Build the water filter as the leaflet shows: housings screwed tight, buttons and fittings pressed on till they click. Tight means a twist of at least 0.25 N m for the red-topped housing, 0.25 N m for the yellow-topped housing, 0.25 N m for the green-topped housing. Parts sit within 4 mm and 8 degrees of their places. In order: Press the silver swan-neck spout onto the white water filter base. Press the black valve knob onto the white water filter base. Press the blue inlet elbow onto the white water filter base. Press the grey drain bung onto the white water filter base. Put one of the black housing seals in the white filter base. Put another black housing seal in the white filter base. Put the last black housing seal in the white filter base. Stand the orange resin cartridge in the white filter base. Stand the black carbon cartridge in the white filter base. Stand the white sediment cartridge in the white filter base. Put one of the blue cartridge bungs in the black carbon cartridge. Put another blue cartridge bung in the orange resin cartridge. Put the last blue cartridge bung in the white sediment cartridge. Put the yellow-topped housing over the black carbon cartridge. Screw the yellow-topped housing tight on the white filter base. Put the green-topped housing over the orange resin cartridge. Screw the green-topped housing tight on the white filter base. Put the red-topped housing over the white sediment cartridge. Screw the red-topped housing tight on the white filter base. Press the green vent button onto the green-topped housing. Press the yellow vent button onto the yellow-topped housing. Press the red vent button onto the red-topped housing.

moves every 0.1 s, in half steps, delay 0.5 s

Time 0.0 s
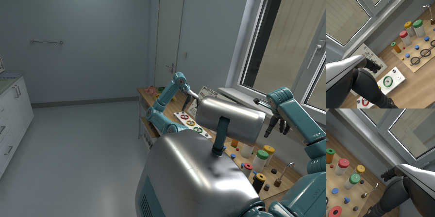C525 R637600415500600500592500539096t515488623i521606624m504606625e634588345 L553615498500600500408500461096t515512623i521394624m504394625e494628489

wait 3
R500502500e500498497 L500502500e497498497
Re500496497 Le493500495
Re500494494 Le492496494
Re500494494 Le491494492
Re499492493 Le488492492
R500502500e499492493 L500502500e487492490
Re499490493 Le488492489
Re498486491 Le487490488
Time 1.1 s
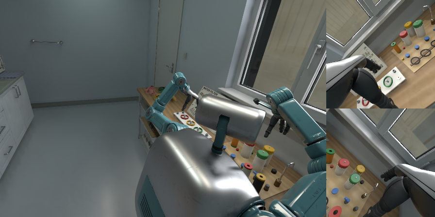C525 R637601415500600500592500539096t515488623i521606624m504606625e634588344 L552615498500600500408500461096t515512623i521394624m504394625e493627488

R500502500e498486491 Le484490485
Re497486490 Le484488485
Re497484490 Le483486483
Re497484490 Le482486482
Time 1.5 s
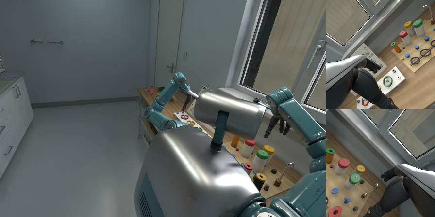C525 R637601415500600500592500539096t515488623i521606624m504606625e634585343 L553615498500600500408500461096t515512623i521394624m504394625e490625486

Re495482488 Le482484482
Re495480488 Le482484482
Re495482488 Le483484480
Re494482490 Le483482480
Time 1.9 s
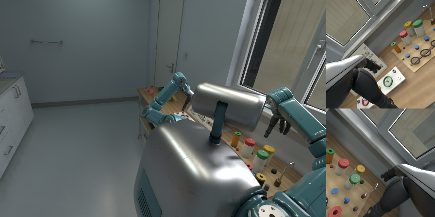C525 R637601415500600500592500539096t515488623i521606624m504606625e633582341 L553615498500600500408500461096t515512623i521394624m504394625e487623483

Re494480490 Le483482480
Re495480491 Le484482482
Re495482491 Le487482482
Re495482491 Le486482480
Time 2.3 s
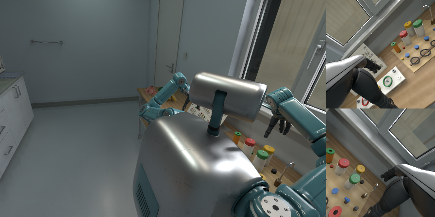C525 R637601415500600500592500539096t515488623i521606624m504606625e632578339 L553615498500600500408500461096t515512623i521394624m504394625e483619479

Re495482491 Le486480480
R499500498e495482491 Le486480480
Re493480492 L498500501e489478481
Re493478492 Le487478479
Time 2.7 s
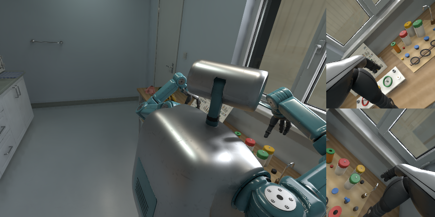C525 R637601415500600500592500539096t515488623i521606624m504606625e631574337 L553615498500600500408500461096t515512623i521394624m504394625e480615475

R500500500e493478492 Le489476481
Re493480492 Le489476481
Re492480494 Le490476482
R500500500e493480495 Le490476482
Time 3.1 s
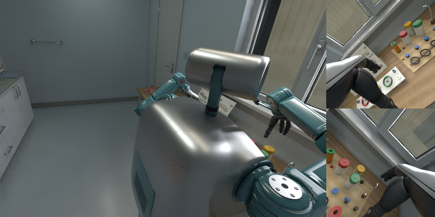C525 R637601415500600500592500539096t515488623i521606624m504606625e630570335 L553615498500600500408500461096t515512623i521394624m504394625e477611471

Re493480495 Le491476484
Re493482495 L500498500e493478485
R500498500e495484497 Le494482487
Re496488495 Le497486490
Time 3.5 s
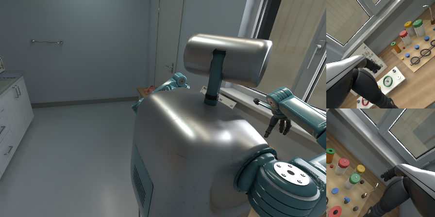C525 R637601415500600500592500539096t515488623i521606624m504606625e628565334 L553615498500600500408500461096t515512623i521394624m504394625e474605467

Re497490497 Le496488493
Re497492497 L500498500e498490494
Le498492494
hold
